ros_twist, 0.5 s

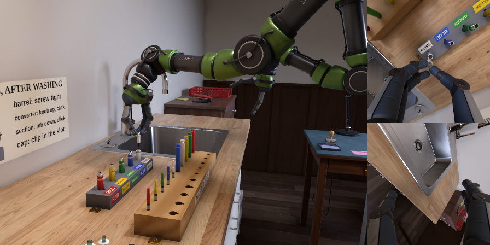R 392 -339 201, 67 -27 -70, 64 -27 72, 126, tips 0 -75 146, 12 74 147, -12 74 147. L 682 109 131, -4 3 -100, 64 77 0, 0, tips 0 10 146, 12 -9 147, -12 -4 145. Base. Camera 260 1032 365, 27 -94 -20, -96 -28 2

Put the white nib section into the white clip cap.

right_twist: {linear: {x: 0.000, y: 0.000, z: 0.000}, angular: {x: 0.00, y: 0.00, z: 0.00}}
right_gripper: {position: 0.126}
right_thumb: {thumb_x: 0.000, thumb_y: 0.000, thumb_z: 0.000}
right_index: {index_x: 0.000, index_y: 0.000, index_z: 0.000}
right_middle: {middle_x: 0.000, middle_y: 0.000, middle_z: 0.000}
left_twist: {linear: {x: 0.000, y: 0.001, z: -0.049}, angular: {x: 0.01, y: 0.00, z: 0.00}}
left_gripper: {position: 0.000}
left_thumb: {thumb_x: 0.000, thumb_y: 0.000, thumb_z: 0.000}
left_index: {index_x: 0.000, index_y: 0.000, index_z: 0.000}
left_middle: {middle_x: 0.000, middle_y: 0.000, middle_z: 0.000}
cmd_vel: {linear: {x: 0.000, y: 0.000}, angular: {z: 0.000}}
